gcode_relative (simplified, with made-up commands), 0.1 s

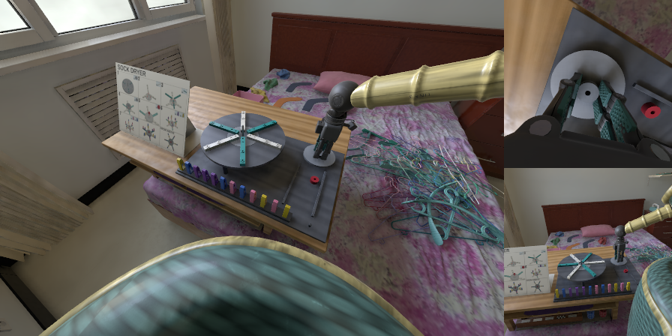R 688 -43 44, 0 0 -100, -100 -9 0, 32. Camera 123 29 523, 60 25 -76, 38 -93 0

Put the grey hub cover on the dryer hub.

G91 G1 X-2.1 Y11.0 Z17.3 A0.0 B0.0 C0.0 S0.0
